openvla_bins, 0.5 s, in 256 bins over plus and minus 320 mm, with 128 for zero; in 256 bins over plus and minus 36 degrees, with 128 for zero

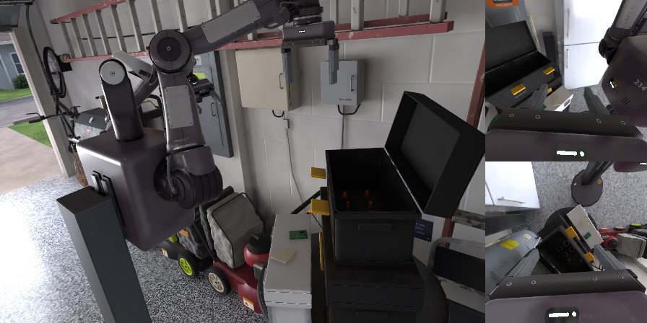R 160 -198 753, 12 92 38, -73 -18 66, 110. L -113 -190 1082, 55 67 -50, -83 36 -42, 72. Camera 1749, -12 -91 -38

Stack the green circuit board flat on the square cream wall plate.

128 128 128 128 128 128 255 158 165 140 130 85 132 167
